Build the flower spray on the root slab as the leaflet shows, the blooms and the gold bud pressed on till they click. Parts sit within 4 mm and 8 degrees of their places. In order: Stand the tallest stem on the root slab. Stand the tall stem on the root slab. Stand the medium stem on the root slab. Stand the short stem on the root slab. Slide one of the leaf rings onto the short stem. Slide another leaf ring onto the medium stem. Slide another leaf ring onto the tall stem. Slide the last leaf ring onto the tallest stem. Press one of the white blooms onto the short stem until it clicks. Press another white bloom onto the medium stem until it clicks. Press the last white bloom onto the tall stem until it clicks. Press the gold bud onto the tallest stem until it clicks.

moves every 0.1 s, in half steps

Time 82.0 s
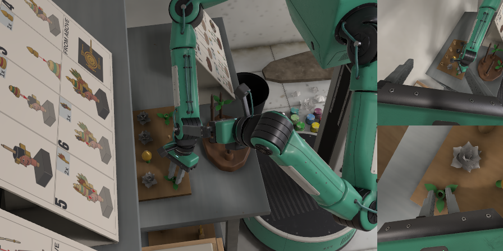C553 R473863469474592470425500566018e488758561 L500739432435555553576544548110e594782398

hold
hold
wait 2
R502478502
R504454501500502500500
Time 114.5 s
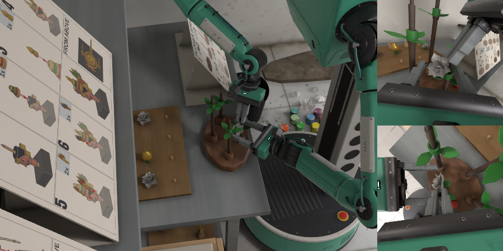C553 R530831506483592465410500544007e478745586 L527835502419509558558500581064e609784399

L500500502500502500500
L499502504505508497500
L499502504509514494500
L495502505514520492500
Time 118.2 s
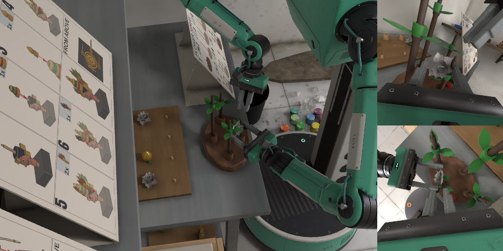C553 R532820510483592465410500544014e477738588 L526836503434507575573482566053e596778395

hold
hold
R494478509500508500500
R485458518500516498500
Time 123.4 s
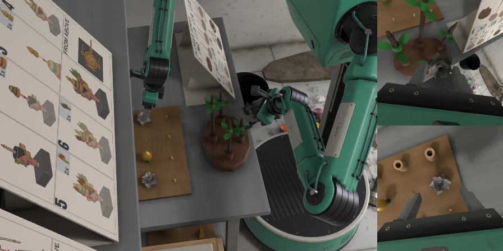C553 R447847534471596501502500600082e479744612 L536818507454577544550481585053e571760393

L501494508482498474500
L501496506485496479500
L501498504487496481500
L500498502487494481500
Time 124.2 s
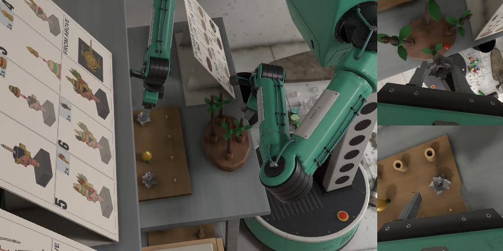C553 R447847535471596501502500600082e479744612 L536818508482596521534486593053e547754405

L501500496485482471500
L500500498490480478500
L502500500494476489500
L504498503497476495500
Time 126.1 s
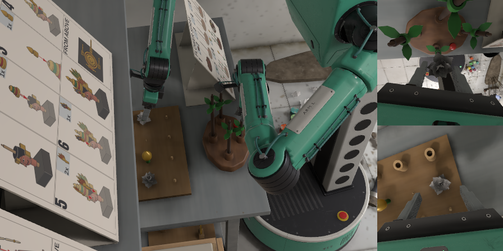C553 R446847535471596501502500600082e479744612 L531821508496599511508489599053e542755410

L496512501
L500510500
L502510500
L502510500
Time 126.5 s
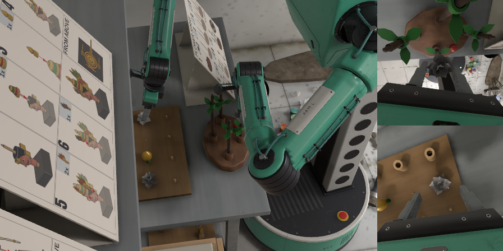C553 R447847535471596501502500600082e479744612 L531823508495599511508489599053e542756411

hold
hold
hold
L504504501500500500490
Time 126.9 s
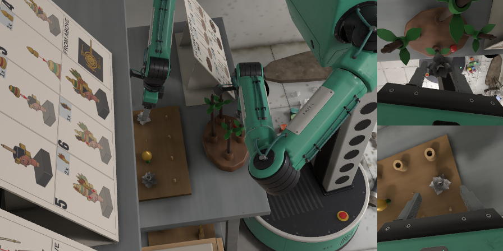C553 R447847535471596501502500600082e479744612 L531824508495599511508489599053e542757411

L502510500
L502514500
L502514500
L502516498
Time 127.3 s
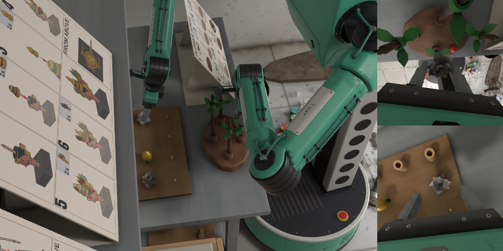C553 R447847535471596501502500600082e479744612 L531825508495599512508489599052e543757411

L502522498
L502522498
hold
hold
L501512496
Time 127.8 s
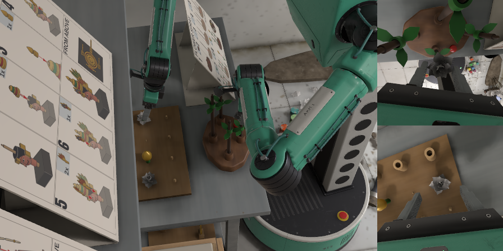C553 R447847535471596501502500600082e479745611 L531826508495599512509489599052e543758411

L501504496
L500496498
L500488498
L502488500
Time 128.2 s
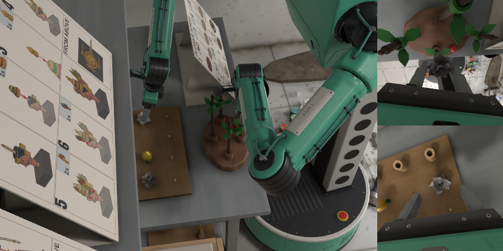C553 R446847535471596501502500600082e479745612 L531824508496599512508489599052e543757411

hold
hold
hold
L502504498
L502510498500500500514
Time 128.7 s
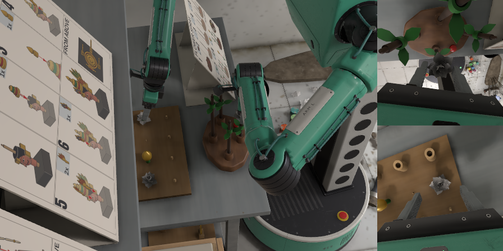C553 R447847535471596501502500600082e479744612 L531824508496599512508489599052e542757411

hold
hold
hold
L502496502
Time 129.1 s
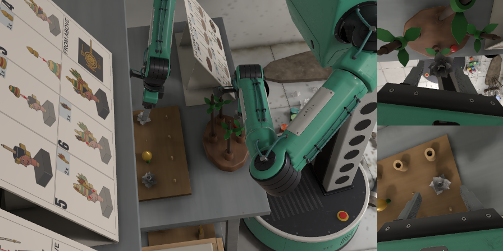C553 R447847535471596501502500600082e479744612 L531826508496599512508489599066e543757411

L502474502
L500450498
L492426486500498502500
L482412474497496504500
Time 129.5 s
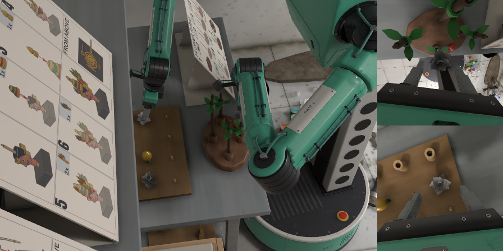C553 R447847535471596501502500600082e479744612 L530816507495599512508489599066e542752409

L472414454497496508500
L465428435496496511500
L468444417498494514500
L478458407498494514500
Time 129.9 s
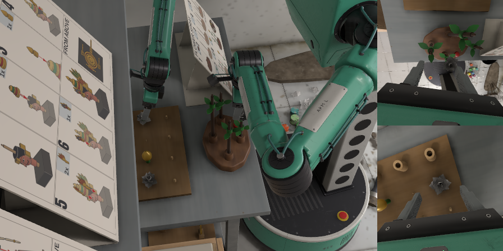C553 R446847535471596501502500600082e479744612 L523800493487599509505492600066e549739398

L490474399496494511500e592458431
L496486396496494511500
L501490394496494511500
L503494393496494511500
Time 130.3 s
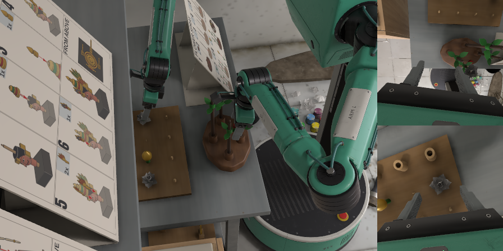C553 R447847535471596501502500600082e479744612 L521796470478597506501494600066e572732384

L503494395496494513500
L503494395496494513500
L503494395496496511500
L503494395496496511500
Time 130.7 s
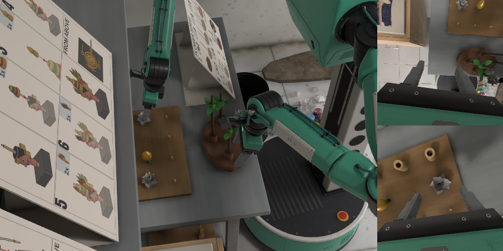C553 R447847534471596501502500600082e479744612 L522795447468595502498497600066e599727377

L502494399496494511500
L503494407496494511500
L503494427496496509500
L503496452497498506500
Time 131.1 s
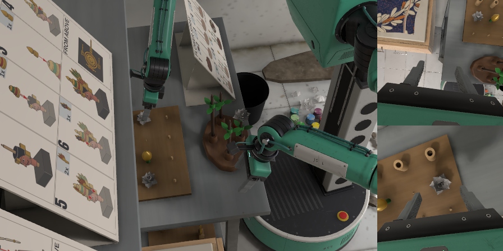C553 R447847534471596501502500600082e479744612 L522794426461592499494499600066e619724377

L500496478497498504500
hold
L502498502
hold
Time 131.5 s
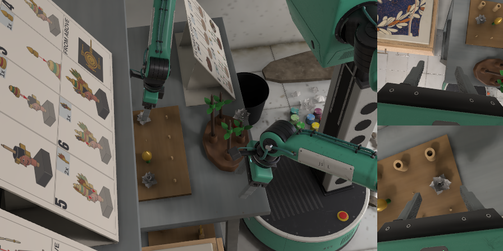C553 R447847534471596501502500600082e479745612 L522794423459591497493500600066e622724377

hold
hold
L501498506
hold
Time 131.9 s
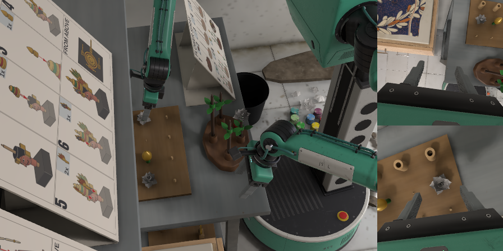C553 R447847534471596501502500600082e479745612 L522794424459591497493500600066e622724377

hold
hold
R495520503498500502497
R489544504
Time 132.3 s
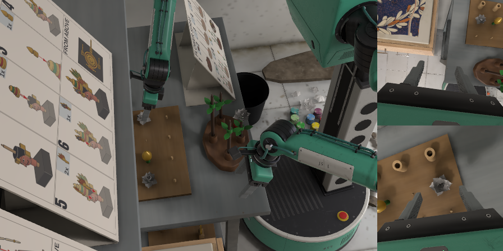C553 R446850535471596500502500600079e479746611 L522794424459591497493500600066e621724377

R485558503500500500497
R483558503
R487550502
R491534503
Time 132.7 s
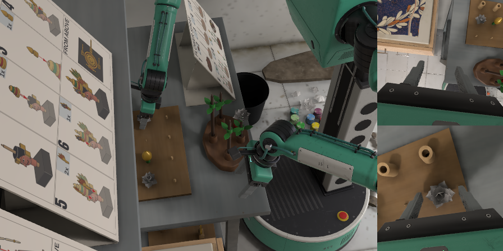C553 R442862535471596501502500600076e481754607 L522794424460591497493500600066e621724377

R495516503
hold
hold
R502498502500500500460
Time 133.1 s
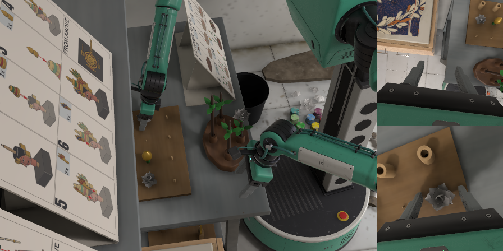C553 R442864535471596500502500600076e482755606 L522794424459591497493500600066e621724377

R502498500500500500460
R502498500500500500460
R502500502500500500490
R500500502500500500490
R500500502500500502490
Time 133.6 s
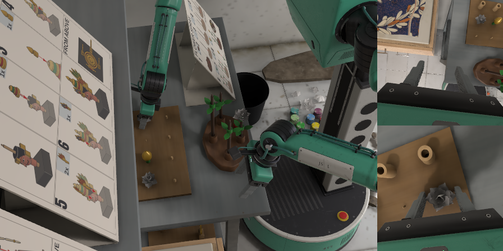C553 R442863534471596501502500600061e481755606 L522794424459591497493500600066e621724377

hold
R502500502498500500500
hold
hold
hold
